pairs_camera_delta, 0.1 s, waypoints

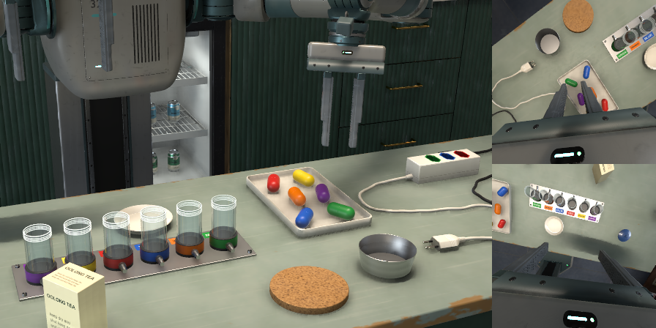R -289 -154 1163, -2 92 39, -89 16 -43, 128. L 164 -43 1283, -5 98 18, -100 -6 3, 36. Camera 606, 2 -92 -38

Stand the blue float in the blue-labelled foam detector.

R: position x=+0 y=+1 z=+0 | L: position x=-39 y=+54 z=+19 rotation rx=-5.2 ry=+10.4 rz=+4.7
